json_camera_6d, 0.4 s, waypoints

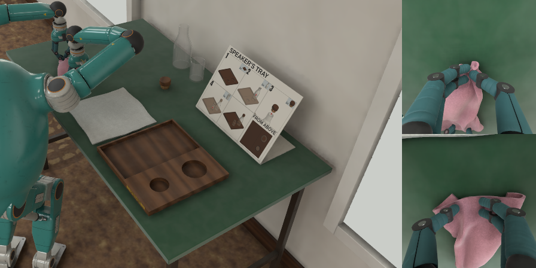R -525 -229 2052, -6 75 66, -82 34 -47, 35, tips 0 -26 144, 12 26 145, -12 25 145. L -642 -363 2179, -9 76 65, 80 -34 50, 0, tips 0 9 143, 12 -5 145, -12 -7 144. Base. Camera 1208, 9 -76 -64
{"right": {"position": [-0.525, -0.229, 2.052], "rotation": [0.575, 0.563, -0.594, -0.816, 0.343, -0.465], "gripper": 0.035, "thumb": [0.000, -0.026, 0.144], "index": [0.012, 0.026, 0.145], "middle": [-0.012, 0.025, 0.145]}, "left": {"position": [-0.642, -0.363, 2.179], "rotation": [-0.598, -0.558, 0.575, 0.796, -0.337, 0.502], "gripper": 0.000, "thumb": [0.000, 0.009, 0.143], "index": [0.012, -0.005, 0.145], "middle": [-0.012, -0.007, 0.144]}, "base": [0.000, 0.000, 0.000]}

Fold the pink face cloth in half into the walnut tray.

{"right": {"position": [-0.525, -0.226, 2.055], "rotation": [0.575, 0.562, -0.595, -0.816, 0.342, -0.466], "gripper": 0.000, "thumb": [0.000, 0.002, 0.136], "index": [0.012, 0.002, 0.140], "middle": [-0.012, 0.001, 0.140]}, "left": {"position": [-0.643, -0.359, 2.181], "rotation": [-0.597, -0.558, 0.576, 0.797, -0.330, 0.506], "gripper": 0.000, "thumb": [0.000, -0.009, 0.133], "index": [0.012, 0.010, 0.137], "middle": [-0.012, 0.007, 0.138]}, "base": [0.000, 0.000, 0.000]}
